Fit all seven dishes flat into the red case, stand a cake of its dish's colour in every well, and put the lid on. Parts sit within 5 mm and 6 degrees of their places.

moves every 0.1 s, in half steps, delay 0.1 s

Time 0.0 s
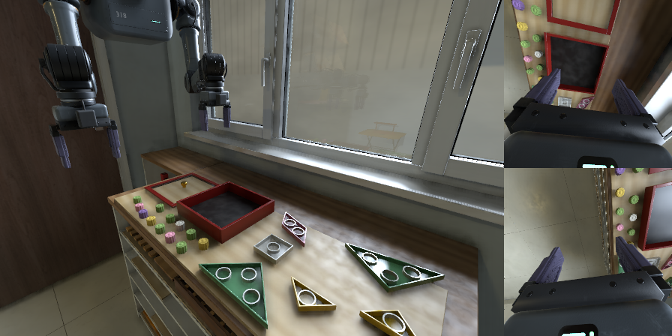C520 R401547380500600500568500573094e350500455 L465542460500600500568500573094e429500542

hold
B500499502
B501496506
B502491512
B502486518
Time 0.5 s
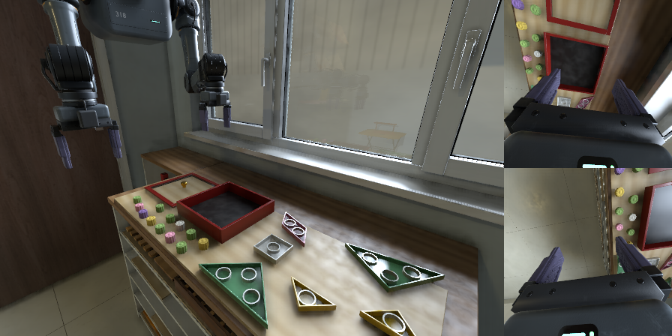C520 R403547380500600500567500574094e351500454 L465542460500600500567500574094e429500542

B503482525
B504479531
B504475536
B505471541
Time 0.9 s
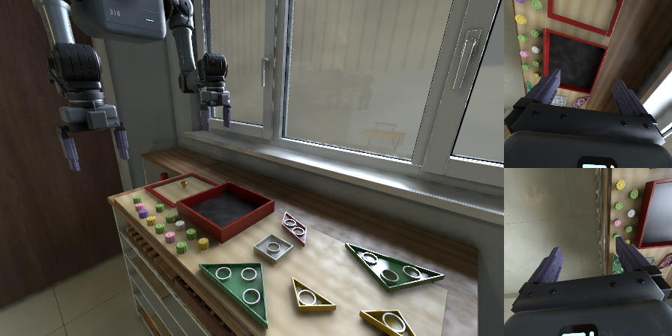C520 R410547375500600500561500579094e352500446 L466542461500600500561500579094e423500540

B506467546
B507463551
B508460556
B509458561
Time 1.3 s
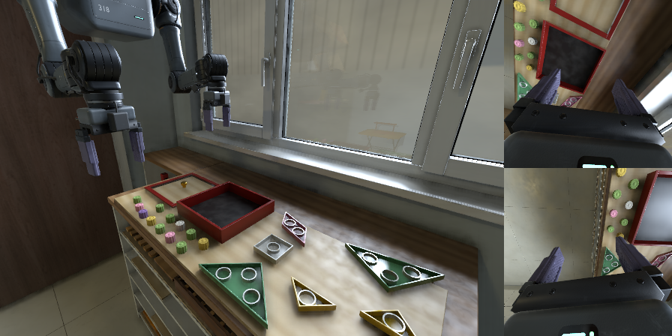C520 R424547369500600500548500588094e356500431 L467542463500600500548500588094e413500534

B510455565
B511452568
B511449572
B511448575
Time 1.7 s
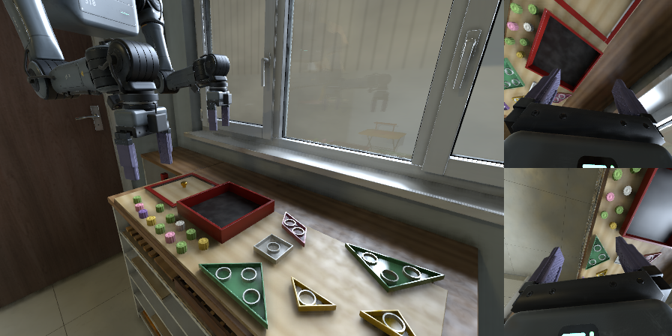C520 R446547365500600500529500596094e366500412 L468542465500600500529500596094e401500525

B512446577
B513445579
B513444580
B513443581
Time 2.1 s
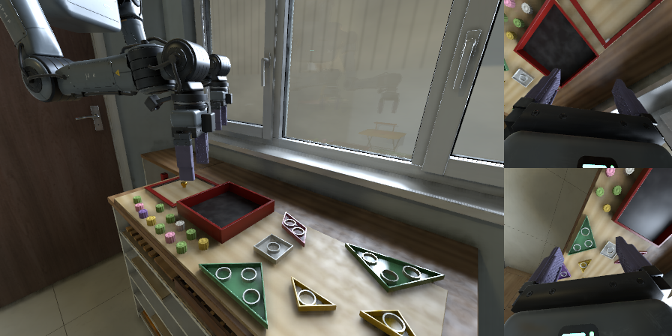C520 R471547366500600500505500600094e382500393 L468542468500600500505500600094e389500510

B513443582
B513442583
B513443582
B513443582
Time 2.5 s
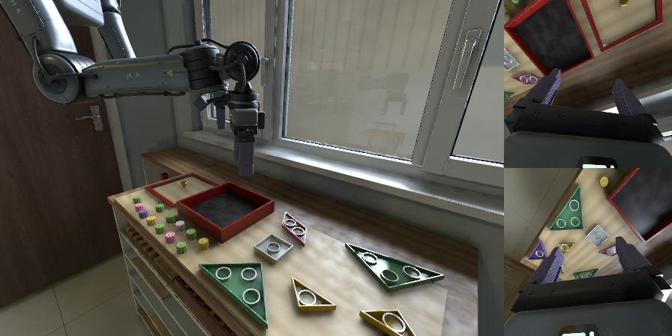C520 R497547373500600500479500598094e404500376 L468542472500600500479500598094e381500492

B513444580
B512445578
B512446577
B511448575
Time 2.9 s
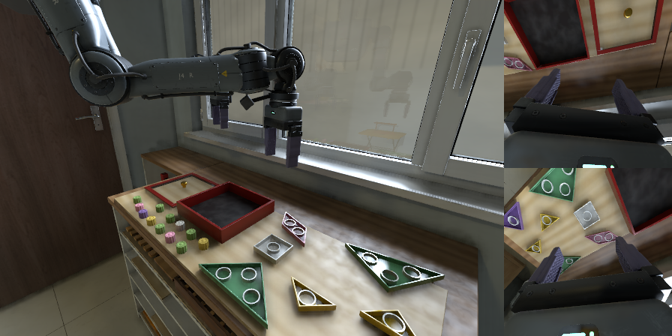C520 R519547387500600500456500590094e428500366 L467542475500600500456500590094e377500473

B511450572
B510452568
B509455564
B509457561
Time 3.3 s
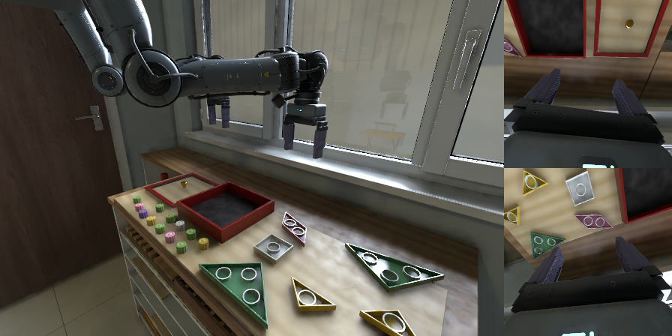C520 R535547403500600500437500578094e452500363 L465542477500600500437500578094e378500455

B508460557
B507464551
B506467546
B506471542
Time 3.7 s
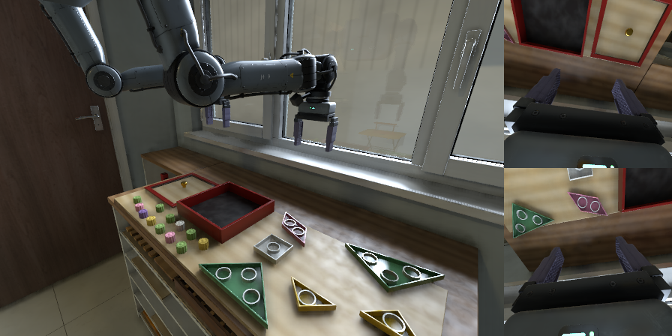C520 R545547417500600500425500566094e471500364 L463542479500600500425500566094e382500441

B505475536
B504478530
B503482525
B502487519
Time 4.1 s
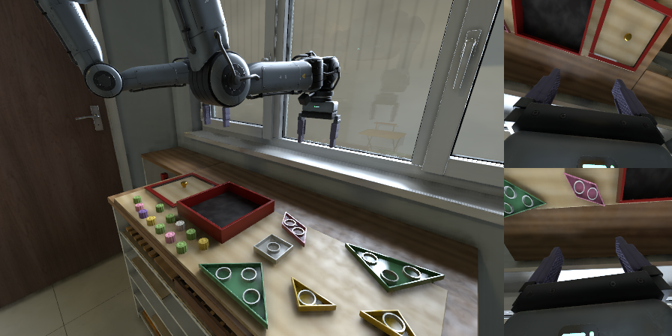C520 R551547427500600500418500557094e483500366 L462542479500600500418500557094e386500433

B501491513
B501495506
hold
hold
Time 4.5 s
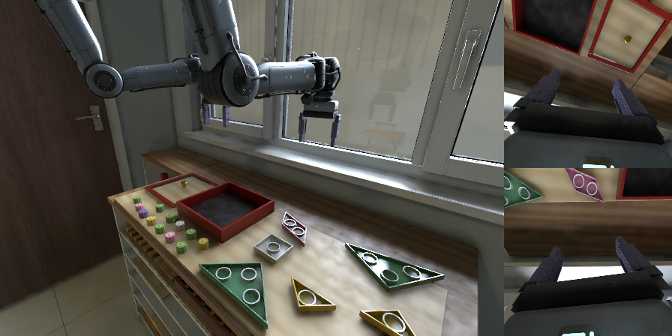C520 R552547430500600500416500555094e487500368 L462542480500600500416500555094e387500430

hold
hold
hold
hold
R500504500 L500504500
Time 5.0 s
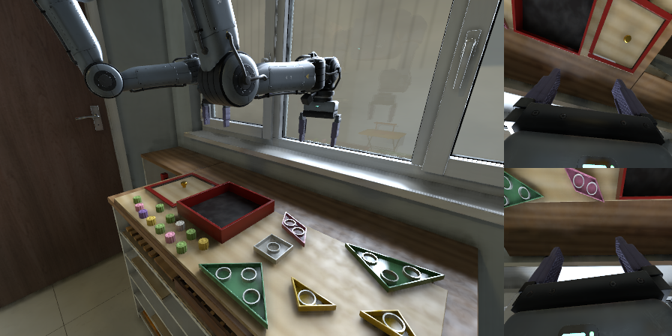C520 R552547430500600500416500555094e487500368 L462542480500600500416500555094e387500430

R500516500e500516500 L500516500e500516500
R500532500e500534500 L500532500e500534500
R499544498e500542500 L497544499e500542500
R500550500e500540500 L500550500e497540499
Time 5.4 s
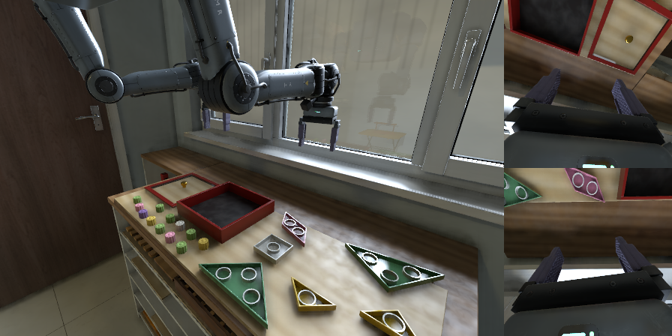C520 R552553430500600500416500555094e487504368 L462547480500600500416500555094e387504430

R500546500e500540500 L500546500e500540500
R500542500e500540500 L500542500e500540500
R500538500e500540500 L500538500e500540500
R500538500e500540500 L500538500e500540500
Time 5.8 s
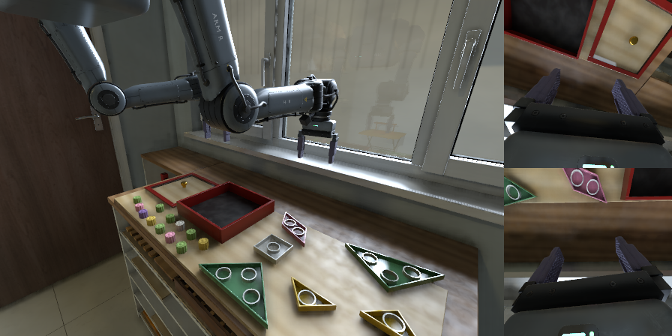C520 R552563430500600500416500555094e487513367 L462557480500600500416500555094e387513430

R500536500e500540500 L500536500e500540500
R500526500e501540502 L500528500e503540501
R500512500
hold
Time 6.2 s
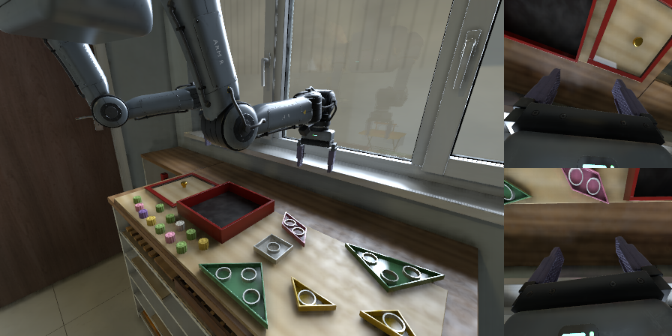C520 R552570430500600500416500555094e487522368 L462564480500600500416500555094e387522430

R501500502
hold
L500502500
R501502497500500500492 L498502501
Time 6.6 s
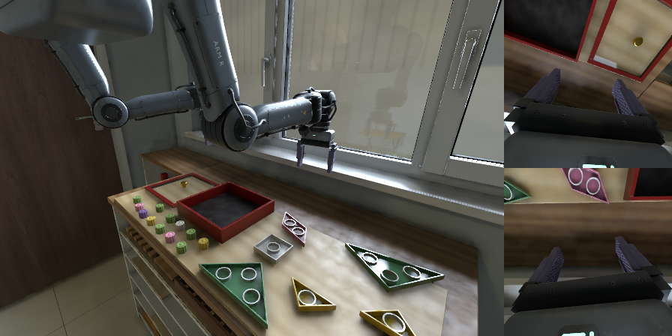C520 R552570430500600500416500555094e487523368 L462564480500600500416500555094e387523430

R507506489 L484504501
R513514475 L465510501
R523526455 L439520499
R535534440500498500500 L416526500
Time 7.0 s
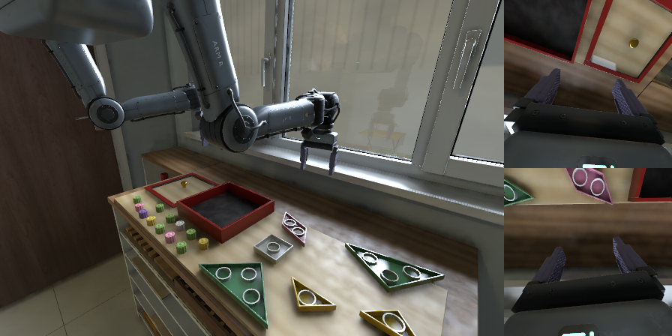C520 R554572427500600500416500555086e487523367 L457565480500600500416500555094e385524429

R540538428 L404528502
R545540424 L400530503
R547542424 L398530502
R546542422 L398530502
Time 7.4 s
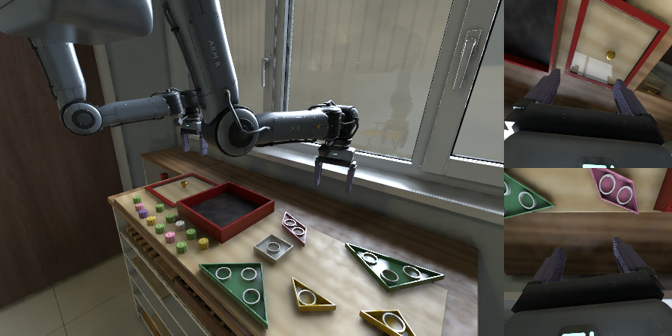C520 R564581411500600500416500554086e488523362 L435572480500600500416500555094e371526420

R544542422500498500500 L398530502
R544542422 L398530502
R547542424499498498500 L398530502
R547542424 L398530502
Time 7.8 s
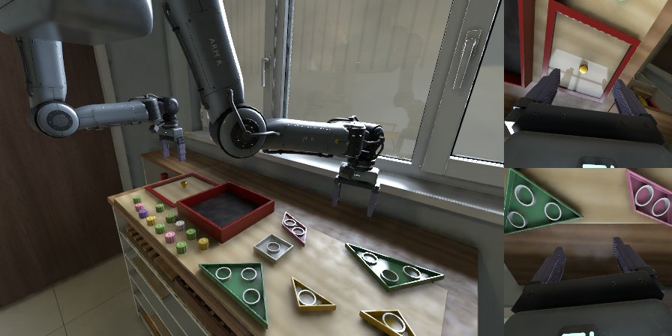C520 R574590393499600500415499553086e492523359 L412578480500600500416500555094e361526407

R544540422 L398528504
R545540424 L398528504
R544540429500498500500 L402528503
R540536434 L408528503
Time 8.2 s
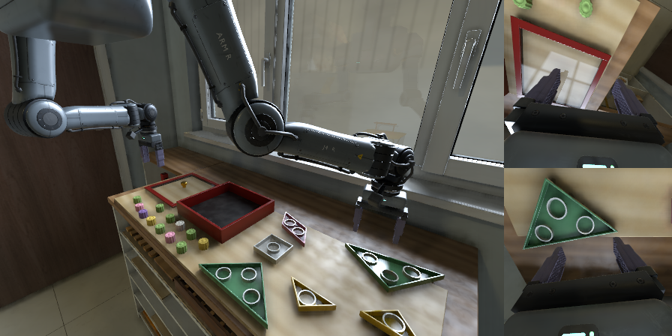C520 R584600376499600500415499552086e500521354 L389585481500600500416500555094e360523396

R530530450 L429522502
R519524468499500498500 L450514502
R508512487 L473506502
R501504496
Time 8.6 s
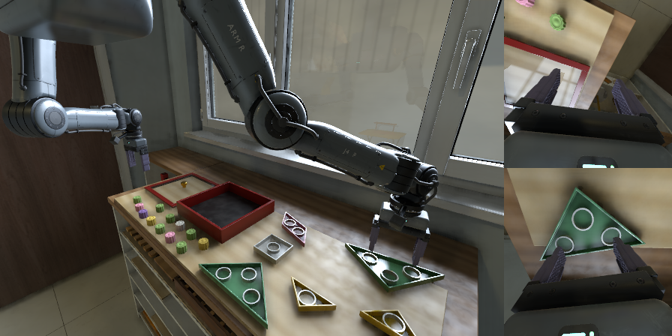C520 R590606367500600500414500552086e508517350 L374589481500600500416500555094e364523392

hold
hold
R501514502
R501528502
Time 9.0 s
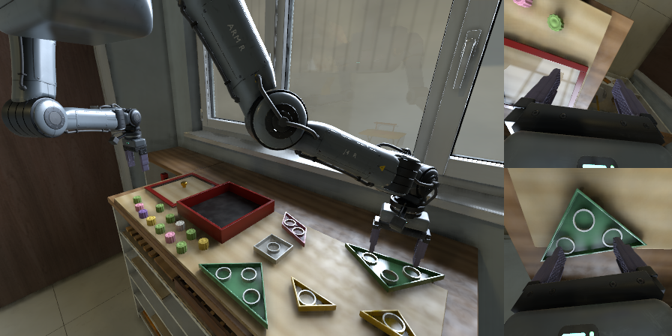C520 R590607366500600500414500552086e509517350 L374589481500600500416500555094e364522392

R503530501
R500526500
R500522500
R500518500
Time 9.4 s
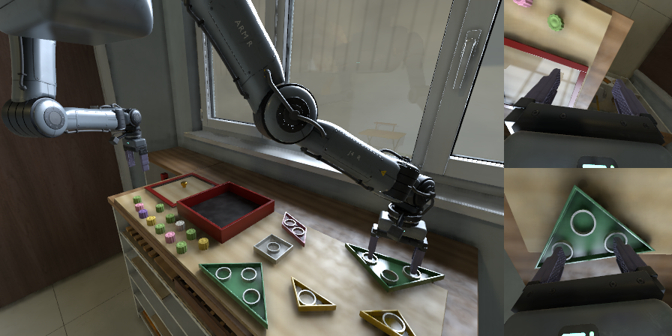C520 R590613367500600500414500552086e513515351 L374589481500600500416500555094e364522392

R500510500
hold
R500500500
R500500500500500500488
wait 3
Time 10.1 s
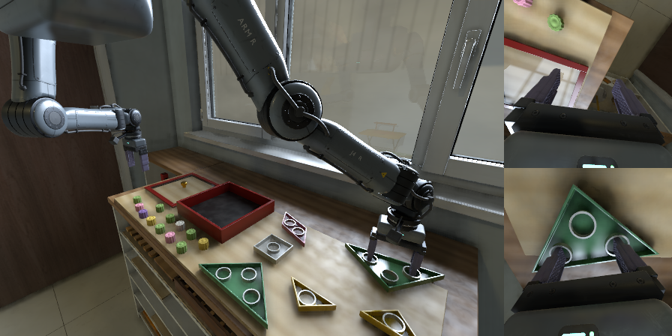C520 R590615367500600500414500552086e515513352 L374589481500600500416500555094e364522392

hold
hold
hold
hold
R500482500500500500460
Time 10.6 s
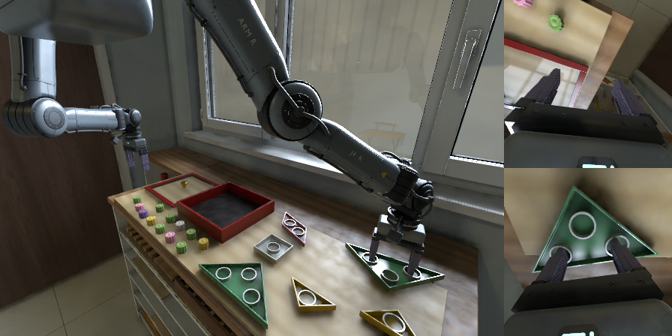C520 R590615367500600500414500552077e515513352 L374589481500600500416500555094e364522392

R499462503
R490440508500494500500
R477428514500490500500
R451442529501482502500
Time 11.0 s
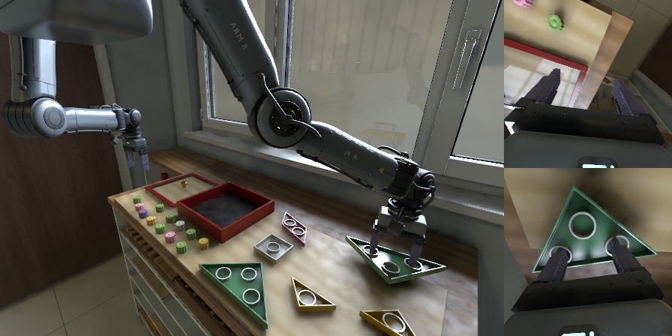C520 R590607368500600500414500550077e508517350 L374589481500600500416500555094e364522392

R427464547501476502500
R413486556500474500500
R410498559500474500500
R411500557501474502500
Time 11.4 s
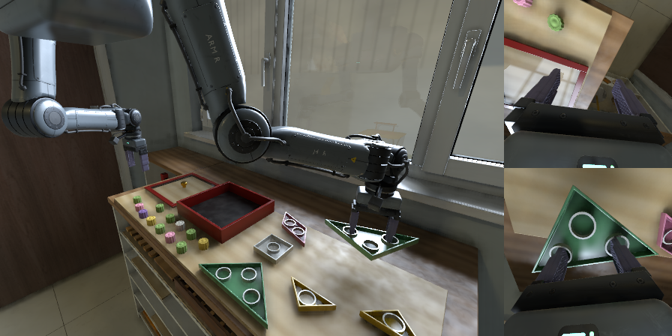C520 R575598376501600500406501535077e491524350 L374589481500600500416500555094e364522392

R414500558501474502500
R414500558500474500500
R411500557500474500500
R413500556501476502500
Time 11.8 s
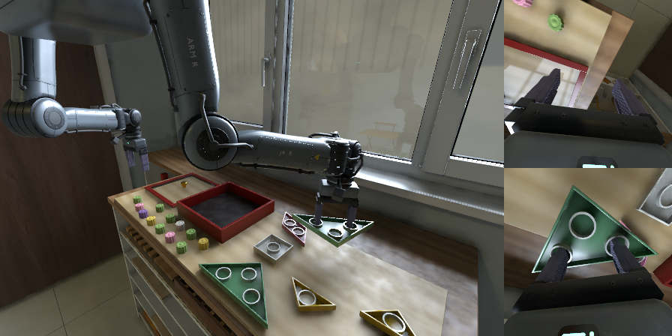C520 R555598389501600500401501516076e477526348 L374589481500600500416500555094e364522392

R414500558501476502500
R414500558500474500500
R412500558500474500500
R413500556501474502500
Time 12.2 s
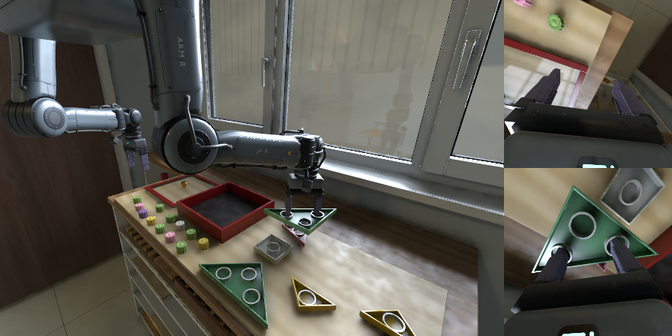C520 R535598402500600500400500496076e469526344 L374589481500600500416500555094e364522392

R414498558501474502500
R414498558500474500500
R413500556500474500500
R413500556500474500500
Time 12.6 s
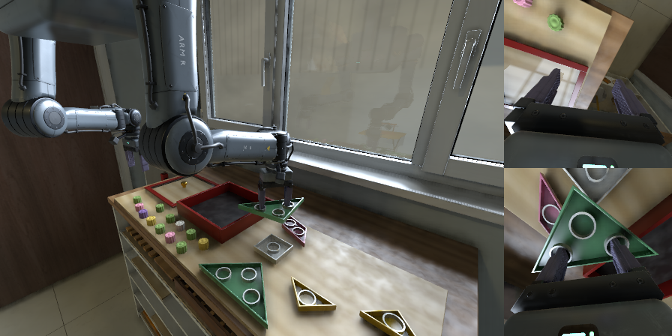C520 R515598414500600500403500476076e468526340 L374589481500600500416500555094e364522392

R414498558500474500500
R414498558501476502500
R414500558501476502500
R414500558500474500500
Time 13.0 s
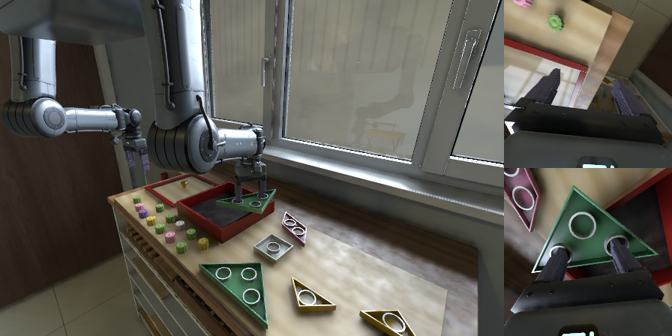C520 R495598427500600500410500457076e471526342 L374589481500600500416500555094e364522392

R414498558500474500500
R412498558501474502500
R411498557501474502500
R418502552500476500500
